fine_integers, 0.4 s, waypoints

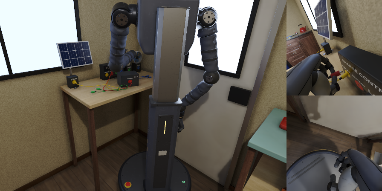R 162 -141 519, -16 60 -78, 28 -73 -62, 10, tips 18 29 106, 18 65 108, 6 44 74, -10 40 66, -21 39 60. L 513 324 888, 24 38 -89, 41 -88 -26, 0, tips 18 -37 106, 19 -57 108, 6 -45 62, -10 -43 56, -22 -42 51. Base. Camera -975 208 1319, 91 -10 -40, -9 -100 3
16243,-14054,51907,-24383,-4204,837,1024,1750,2890,10645,1775,6477,10804,620,4350,7435,-977,4006,6602,-2146,3916,5990,51304,32429,88789,-27202,-5329,-4531,0,1755,-3657,10552,1877,-5686,10760,619,-4519,6241,-1002,-4326,5574,-2198,-4211,5111,0,0,0

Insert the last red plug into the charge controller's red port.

16214,-14082,51893,-24379,-4205,833,1056,1713,2839,10690,1770,6488,10809,614,4381,7495,-932,4007,6585,-2105,3921,6025,52862,29150,86820,-26603,-6935,-3400,0,2155,-6244,8554,2455,-3074,8656,619,-4520,6233,-1032,-4265,5581,-2161,-4214,5124,-20,0,2
